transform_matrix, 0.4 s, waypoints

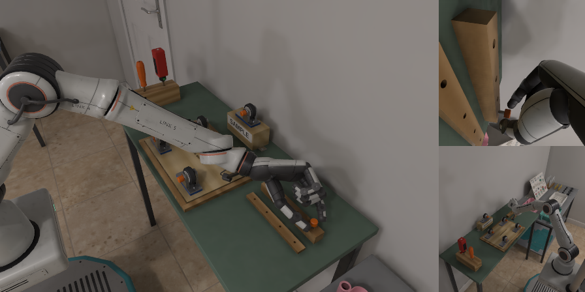R 743 -424 54, -2 -88 -48, 99 -10 14, 11, tips 21 45 177, 22 92 178, 9 61 105, -14 57 94, -30 55 85. Base. Camera 321 -718 665, 39 68 -62, 85 -52 -3
matrix: 0.168 0.985 -0.023 0.743 0.472 -0.101 -0.876 -0.424 -0.866 0.136 -0.482 0.054; gripper: 0.011; thumb: 0.021 0.045 0.177; index: 0.022 0.092 0.178; middle: 0.009 0.061 0.105; ring: -0.014 0.057 0.094; little: -0.030 0.055 0.085
base: 0.000 0.000 0.000

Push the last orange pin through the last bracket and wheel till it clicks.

gripper: 0.000; thumb: 0.021 0.053 0.177; index: 0.022 0.084 0.178; middle: 0.009 0.061 0.106; ring: -0.014 0.057 0.093; little: -0.030 0.056 0.084
